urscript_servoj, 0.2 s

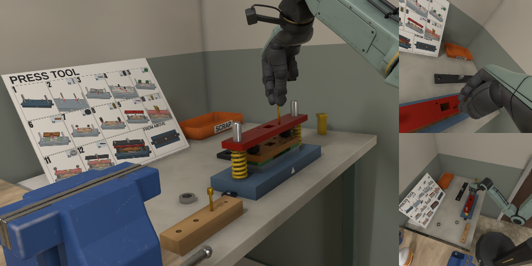R joints -35 -3 131 -19 -94 24, 456 203 169, 2 -1 -100, 100 7 2, 0, tips 20 46 149, 31 64 150, 8 65 150, -13 50 72. Torso joints 752. Base. Camera -358 383 306, 97 0 -24, -2 -100 -8
servoj([-0.6144, -0.0584, 2.2876, -0.3339, -1.6412, 0.4182])
rq_move(255)
set_thumb([0.020, 0.046, 0.149])
set_index([0.031, 0.064, 0.150])
set_middle([0.008, 0.065, 0.150])
set_ring([-0.013, 0.050, 0.072])
set_torso([0.752])
set_base([0.000, 0.000, 0.0000])

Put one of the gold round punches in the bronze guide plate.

servoj([-0.6147, -0.0633, 2.2815, -0.3336, -1.6303, 0.4225])
rq_move(254)
set_thumb([0.021, 0.051, 0.147])
set_index([0.030, 0.061, 0.149])
set_middle([0.008, 0.063, 0.149])
set_ring([-0.013, 0.049, 0.072])
